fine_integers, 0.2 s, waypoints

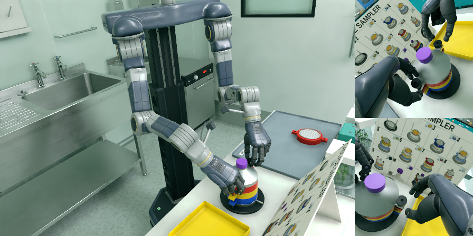R 599 -106 914, -13 27 -95, 91 42 0, 33, tips 15 23 125, 24 71 126, 7 71 125, -10 41 66, -21 39 59. L 525 36 914, -2 -15 -99, -98 21 -1, 33, tips 15 -23 124, 24 -70 126, 7 -71 125, -10 -40 66, -22 -39 59. Base. Camera 1157 -499 1536, -82 34 -46, 44 89 -11
59887,-10568,91374,-15489,-24194,-2366,3289,1478,2293,12467,2364,7091,12564,659,7073,12538,-1023,4072,6552,-2128,3947,5933,52504,3562,91397,18952,-23534,1583,3299,1507,-2266,12416,2404,-7006,12571,654,-7125,12496,-1022,-4029,6608,-2170,-3880,5949,0,0,0

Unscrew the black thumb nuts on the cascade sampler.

58600,-9946,91264,-16163,-24527,-1873,3281,1462,2298,12469,2363,7110,12568,595,7071,12507,-1026,4032,6493,-2104,3975,5889,52472,3480,91297,18940,-23531,1548,3346,1522,-2253,12416,2442,-7119,12604,652,-7132,12493,-1024,-4034,6611,-2146,-3874,5950,-21,6,-1
